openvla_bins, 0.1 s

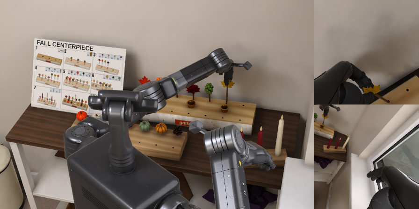R 220 178 1321, 5 77 64, 72 -47 51, 96, tips 15 -12 123, 21 106 124, 4 106 125, -13 107 122, -28 104 102. L 281 -94 2098, 8 70 71, -25 70 -67, 0, tips 16 -37 124, 24 -53 126, 7 -52 126, -10 -43 56, -22 -42 51. Base. Camera 1446, -6 -77 -63

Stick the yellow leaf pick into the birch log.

128 128 128 128 128 128 255 128 128 128 128 128 128 128 128 128 128 128 128 128 128 128 128 128 129 128 128 128 0 128 128 128 128 128 128 128 128 128 128 128 128 128 128 128 128 128 128
